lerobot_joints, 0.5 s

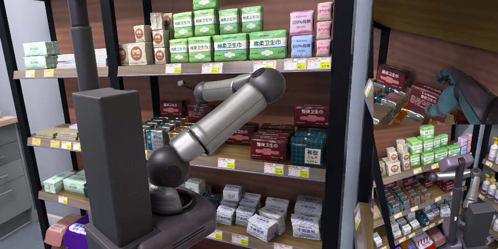R joints 27 57 90 105 -134 33 108, 554 372 1080, 29 62 -73, 79 26 55, 69, tips 15 5 125, 21 89 126, 4 89 125, -13 89 122, -28 91 109. Torso joints 607. Base. Camera -391 -607 1330, 64 73 -25, 74 -67 -7
{"j1.pos": 27.2, "j2.pos": 56.9, "j3.pos": 89.7, "j4.pos": 104.9, "j5.pos": -133.9, "j6.pos": 32.5, "j7.pos": 108.2, "grip.pos": 72, "thumb_x.pos": 14.8, "thumb_y.pos": 4.9, "thumb_z.pos": 124.6, "index_x.pos": 21.2, "index_y.pos": 88.8, "index_z.pos": 125.6, "middle_x.pos": 3.5, "middle_y.pos": 88.9, "middle_z.pos": 125.5, "ring_x.pos": -12.8, "ring_y.pos": 89.4, "ring_z.pos": 121.5, "little_x.pos": -27.9, "little_y.pos": 91.3, "little_z.pos": 108.5, "t1.pos": 607.2, "forward.pos": 0.0, "left.pos": 0.0, "turn_left.pos": 0.0}

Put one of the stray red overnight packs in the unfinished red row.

{"j1.pos": 23.7, "j2.pos": 59.9, "j3.pos": 88.8, "j4.pos": 102.4, "j5.pos": -137.3, "j6.pos": 35.3, "j7.pos": 110.4, "grip.pos": 72, "thumb_x.pos": 14.8, "thumb_y.pos": 4.2, "thumb_z.pos": 124.6, "index_x.pos": 21.2, "index_y.pos": 89.0, "index_z.pos": 125.6, "middle_x.pos": 3.6, "middle_y.pos": 89.1, "middle_z.pos": 125.5, "ring_x.pos": -12.7, "ring_y.pos": 89.6, "ring_z.pos": 121.5, "little_x.pos": -27.8, "little_y.pos": 91.5, "little_z.pos": 108.5, "t1.pos": 607.2, "forward.pos": 0.0, "left.pos": -0.1, "turn_left.pos": 0.0}
